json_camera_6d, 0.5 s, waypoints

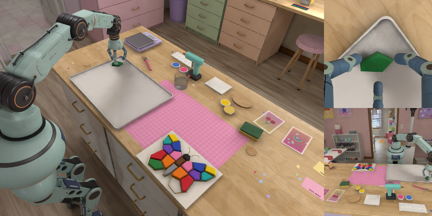R -285 -309 1488, -2 70 71, 86 38 -34, 63, tips 0 -39 146, 34 20 146, -34 20 146. Base. Camera 891, 2 -70 -71
{"arm": {"position": [-0.285, -0.309, 1.488], "rotation": [0.510, -0.603, 0.614, 0.860, 0.377, -0.344], "gripper": 0.063, "thumb": [0.000, -0.039, 0.146], "index": [0.034, 0.020, 0.146], "middle": [-0.034, 0.020, 0.146]}, "base": [0.000, 0.000, 0.000]}

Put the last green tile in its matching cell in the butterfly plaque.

{"arm": {"position": [-0.286, -0.293, 1.503], "rotation": [0.510, -0.603, 0.613, 0.860, 0.377, -0.344], "gripper": 0.048, "thumb": [0.000, -0.032, 0.146], "index": [0.028, 0.016, 0.146], "middle": [-0.027, 0.015, 0.146]}, "base": [0.000, 0.000, 0.000]}
